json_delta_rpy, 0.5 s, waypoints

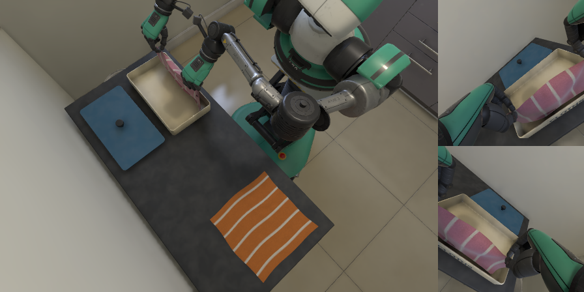R 414 -394 140, -1 0 -100, 100 4 -1, 0, tips 16 42 122, 17 56 124, 6 45 63, -10 43 56, -22 42 51. L 413 -189 143, -1 0 -100, -100 5 1, 0, tips 16 -41 123, 16 -56 124, 7 -45 63, -10 -43 56, -22 -42 51. Base. Camera 675 260 936, -22 -26 -94, -78 63 1

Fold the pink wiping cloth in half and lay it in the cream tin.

{"right": {"position": {"x": 60.5, "y": -2.0, "z": -74.9}, "rotation": {"roll": 0.3, "pitch": -0.4, "yaw": 0.0}, "thumb": {"thumb_x": 0.4, "thumb_y": 3.3, "thumb_z": -1.1}, "index": {"index_x": 0.7, "index_y": -4.3, "index_z": -1.3}, "middle": {"middle_x": -0.1, "middle_y": -0.2, "middle_z": 0.3}, "ring": {"ring_x": -0.4, "ring_y": -0.4, "ring_z": 0.0}, "little": {"little_x": 0.4, "little_y": -0.1, "little_z": 0.2}}, "left": {"position": {"x": 60.6, "y": 1.9, "z": -74.4}, "rotation": {"roll": -0.1, "pitch": 0.0, "yaw": 0.0}, "thumb": {"thumb_x": 0.0, "thumb_y": -5.4, "thumb_z": -1.8}, "index": {"index_x": 0.3, "index_y": 5.7, "index_z": -1.9}, "middle": {"middle_x": -0.1, "middle_y": 0.2, "middle_z": 0.7}, "ring": {"ring_x": 0.7, "ring_y": 0.5, "ring_z": 0.1}, "little": {"little_x": 0.7, "little_y": 0.7, "little_z": 0.4}}, "base": {"forward": -0.1, "left": 0.1, "turn_left": 0.0}}
